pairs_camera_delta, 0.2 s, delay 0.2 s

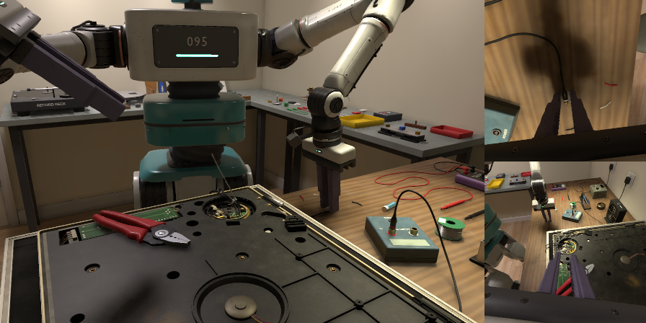R -170 -74 464, 68 50 54, 31 47 -82, 20. L 215 106 873, 13 90 41, -49 -29 82, 20. Base. Camera 401, 1 -95 -32

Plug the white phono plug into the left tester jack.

R: position x=+0 y=+0 z=+0 | L: position x=+0 y=+8 z=+3 rotation rx=-0.5 ry=-0.1 rz=+0.2 | base forward=+0 left=+0 turn_left=+0.0
